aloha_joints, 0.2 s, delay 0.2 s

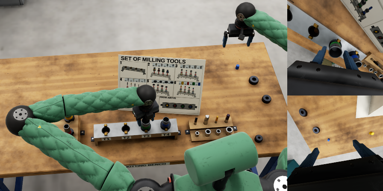R joints 101 44 -89 90 -82 98 -133, 851 -251 1061, 0 0 -100, 0 100 0, 110. L joints 113 60 -110 140 -83 82 100, 505 217 943, 0 0 -100, 38 -92 0, 55. Torso joints 566. Base. Camera -387 272 2426, 57 -3 -82, -5 -100 0
[1.972, 1.044, -1.912, 2.445, -1.445, 1.423, 1.750, 0.50, 1.770, 0.762, -1.560, 1.576, -1.431, 1.714, -2.316, 1.00, 0.566, 0.000, 0.000, 0.000]

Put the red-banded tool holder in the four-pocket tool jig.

[2.062, 1.158, -1.885, 2.435, -1.349, 1.512, 1.647, 0.39, 1.770, 0.762, -1.560, 1.577, -1.431, 1.713, -2.315, 1.00, 0.567, 0.000, 0.000, 0.000]
